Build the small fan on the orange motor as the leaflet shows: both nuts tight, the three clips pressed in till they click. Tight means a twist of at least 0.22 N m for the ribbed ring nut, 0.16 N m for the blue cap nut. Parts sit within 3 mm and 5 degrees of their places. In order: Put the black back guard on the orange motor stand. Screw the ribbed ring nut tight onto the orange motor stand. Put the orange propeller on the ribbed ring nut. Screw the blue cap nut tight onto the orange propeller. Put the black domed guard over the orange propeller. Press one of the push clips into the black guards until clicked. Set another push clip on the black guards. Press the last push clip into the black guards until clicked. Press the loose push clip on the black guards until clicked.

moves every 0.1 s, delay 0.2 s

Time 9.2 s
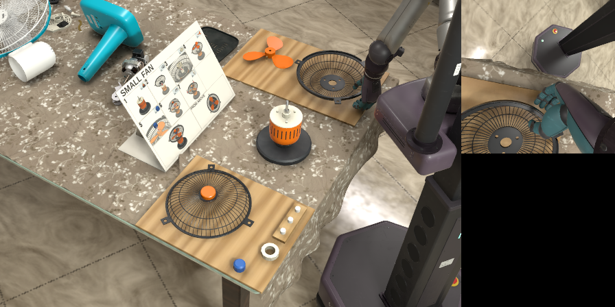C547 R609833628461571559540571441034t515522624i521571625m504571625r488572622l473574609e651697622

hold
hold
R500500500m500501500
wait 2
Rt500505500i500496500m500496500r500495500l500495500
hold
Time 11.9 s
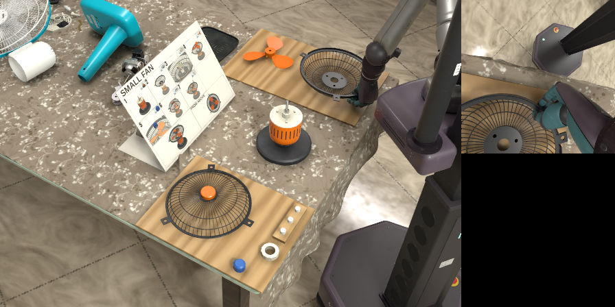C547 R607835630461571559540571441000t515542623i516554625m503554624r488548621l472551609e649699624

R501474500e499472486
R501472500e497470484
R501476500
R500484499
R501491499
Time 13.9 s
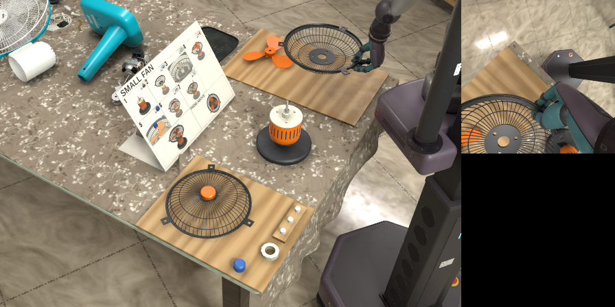C547 R602799632435570531565572475000t516541624i521553626m504553624r488548621l473550609e664673603

R486477502502476500500
R485479501502476500500
R484481499502477500500
R483483498501477500500
R482485496501477501500
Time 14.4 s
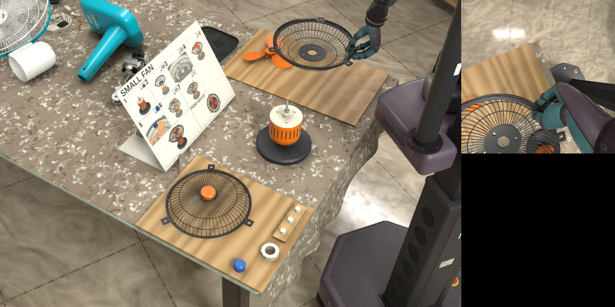C547 R595789633429570507570571502000t516541624i521553626m504553624r488548621l473550609e673674601

R481487494501477501500
R480489492501477501500
R478492490501477500500
R477494488500477500500t500529486i498479490r500499500
R476496486500477500500
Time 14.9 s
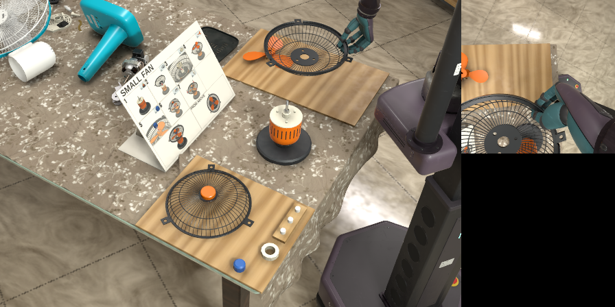C547 R587783630431570482565571528000t516541624i521553626m504553624r488548621l473550609e675678604

R475498483500477501500
R474499481501477501500
R472500480501477501500
R471499479500477500500
R469499477500477500500
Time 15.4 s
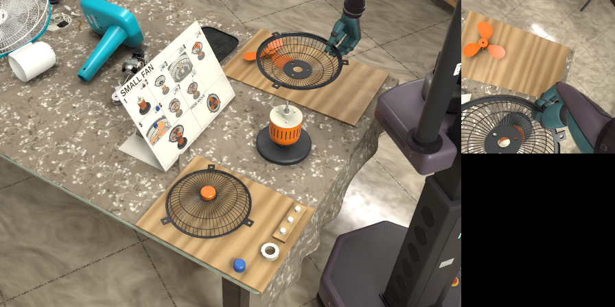C547 R576782623442571460551570550000t516541624i521553626m504553625r488548622l473550609e670684611

R468499476500477500500
R467500475500476500500
R467500475500477500500
R473504478500482500500
R480507483500487501500
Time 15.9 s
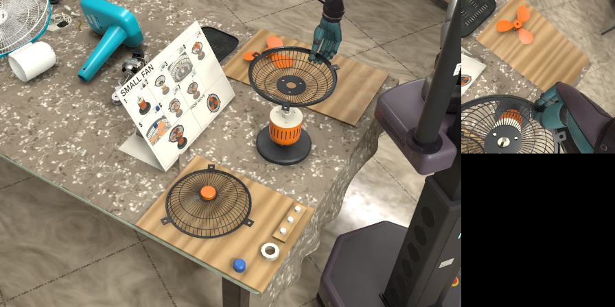C547 R562782613462572442530569565000t516541624i521553626m504553625r488548622l473550609e658690618

R490507490500493501500
R496505495
hold
hold
hold
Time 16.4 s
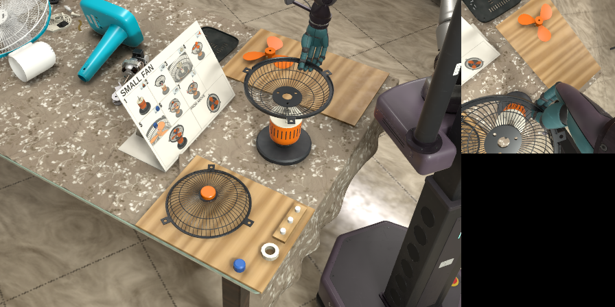C547 R555785607471572437520569569000t516541624i521553626m504553625r488548622l473550609e649695622

hold
R502499500499500500500
R502502500499500499500
R502507499499501498500
R502514499499501498500
R502520499499501498500
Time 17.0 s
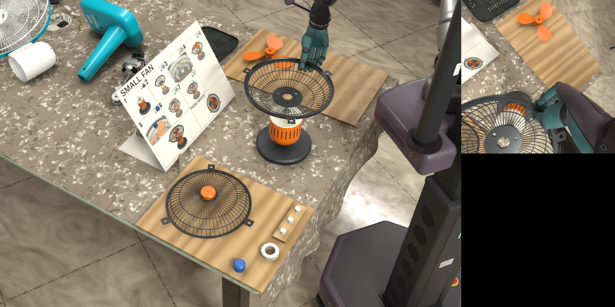C547 R555785607471572436520569569000t516541624i521553626m504553625r488548622l473550609e649695622

R502525499t499529485m500494497r500498499
R502528499
R502525499
R501519500
R501514499
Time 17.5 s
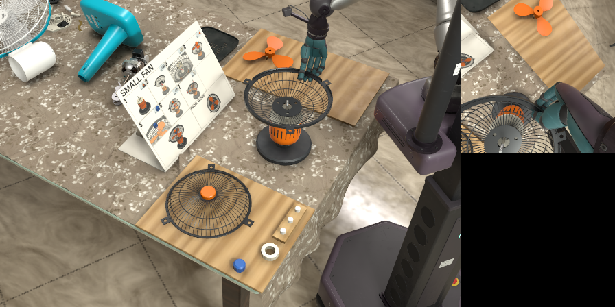C547 R555796607472572436523570568000t516541624i521553626m504553625r487548622l473550609e646700624

R501512499500500500500
R501510499
R501508500
R501505500
hold
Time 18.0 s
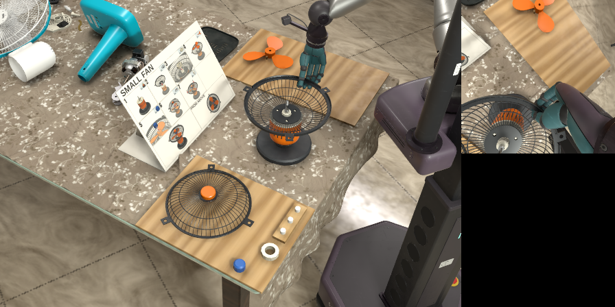C547 R555803607473572436523569568000t516541624i521553626m504553625r487548622l473550609e643703625

R501501499
hold
hold
R501499499
hold
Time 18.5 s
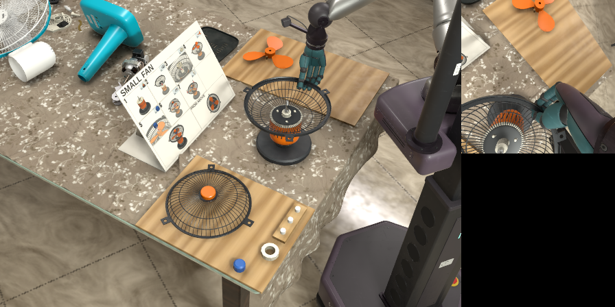C547 R555804607473572436523569568000t515541624i521553626m504553625r487548622l473550609e643704626

hold
Rt499515494i499489496m500497499r500499500
R501498499t500501500i500499500m500499500r500499500
Rt500498500i500502500m500502500r500502500l500502500
Rt500496500i500504500m500504500r500504500l500505500
Rt500491499i500512499m500507499r500516500l499513501
Rt499482499i500518499m500515500r500518500l499521501
Rt499486500i500514499l500517500
R501498500i500507500m500509501r501509500l500510500
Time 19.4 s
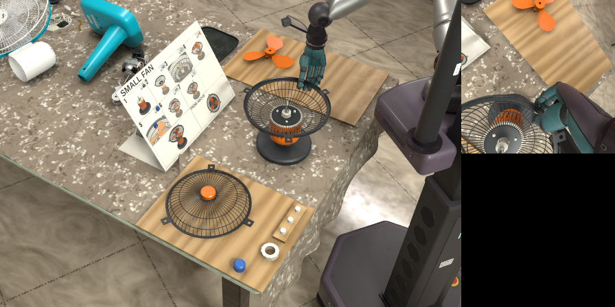C547 R555804607473572436523570568012t516534624i521561626m504559624r487558622l472559609e643704626

R503495503i500501500r500506500l501504500
R504490507
R507482513
R508475517
R508472517e513486494
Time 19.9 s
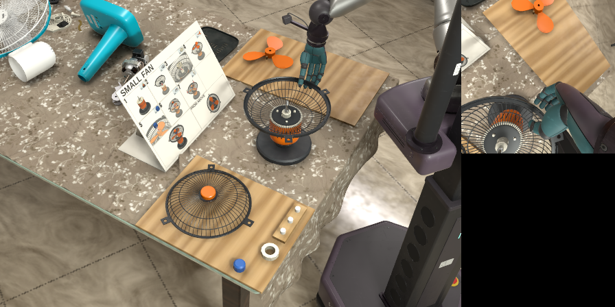C547 R556801608472572436523570568035t515522624i521572625m504571625r487572622l473574610e644704626

R507473514
R504482508
R503491503
hold
hold
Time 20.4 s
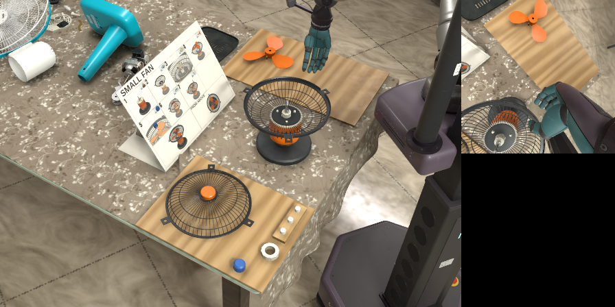C547 R559791615472572436523570568035t515522624i521572625m504571625r487572622l473574610e650698623

hold
Ri500501501m500501500
Rt500492501i500510502m501506501r500495497l500498499
Rt500480502i501518502m501517502r501478485l502485495
Rt500471500i502527499m502528501r502468464l506470481
Rt501476498i502524497m502528499r503475456l506469464
Rt501485497r501491464l501482461
Rr500501483l502495474
